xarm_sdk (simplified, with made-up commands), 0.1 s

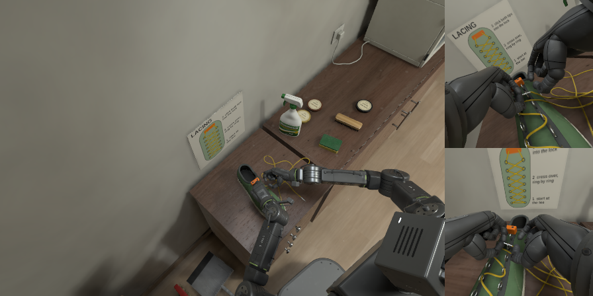R 554 -29 108, 11 73 -67, 99 -5 11, 5, tips 15 27 91, 15 52 92, 5 37 62, -8 34 55, -18 33 50. L 557 4 100, 40 -22 -89, -91 1 -41, 0, tips 14 -33 91, 16 -44 92, 6 -38 55, -8 -35 49, -18 -34 45. Base. Camera 193 322 1295, 46 -22 -86, -59 -80 -10
right.set_servo_cartesian([553.8, -28.7, 108.1, 170.5, -47.0, 94.4])
right.set_gripper_position(53)
right.move_thumb(14.6, 27.0, 90.6)
right.move_index(15.2, 52.3, 92.0)
right.move_middle(5.4, 36.8, 61.9)
right.move_ring(-8.2, 34.0, 55.3)
right.move_little(-18.1, 32.6, 49.9)
left.set_servo_cartesian([557.0, 3.7, 100.2, -155.2, -11.4, -96.2])
left.set_gripper_position(0)
left.move_thumb(14.3, -32.7, 90.5)
left.move_index(15.7, -44.1, 92.3)
left.move_middle(5.8, -37.6, 54.9)
left.move_ring(-8.4, -34.8, 49.5)
left.move_little(-18.2, -34.2, 44.6)
base.move(0.0, 0.0, 0.0)

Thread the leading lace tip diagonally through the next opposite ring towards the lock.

right.set_servo_cartesian([553.2, -34.0, 113.9, 169.9, -51.7, 94.8])
right.set_gripper_position(52)
right.move_thumb(14.2, 26.5, 90.6)
right.move_index(15.4, 52.3, 92.1)
right.move_middle(5.4, 36.9, 61.6)
right.move_ring(-8.2, 33.3, 54.8)
right.move_little(-17.9, 32.6, 50.0)
left.set_servo_cartesian([558.6, 6.3, 103.8, -159.5, -3.8, -99.4])
left.move_thumb(14.9, -36.1, 88.9)
left.move_index(16.2, -40.1, 90.1)
left.move_middle(5.8, -37.6, 54.8)
left.move_ring(-8.4, -34.9, 49.4)
left.move_little(-17.9, -34.2, 44.5)
base.move(0.0, 0.1, 0.0)
